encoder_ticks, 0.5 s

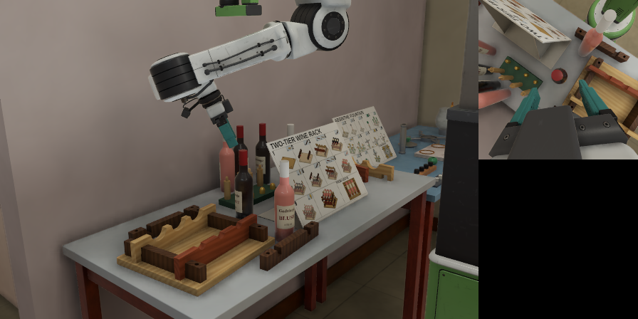R joints -68 76 104 112 -96 -83 90, 640 -5 274, -29 -30 -91, -72 69 0, 79. Torso joints 600. Base. Camera -352 1036 619, 65 -71 -27, -74 -67 -3
1274,2909,3228,3325,950,1109,3074,79,600,0,0,2048

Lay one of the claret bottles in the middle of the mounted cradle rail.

1278,2784,3285,3062,821,1048,3326,79,600,0,0,2048
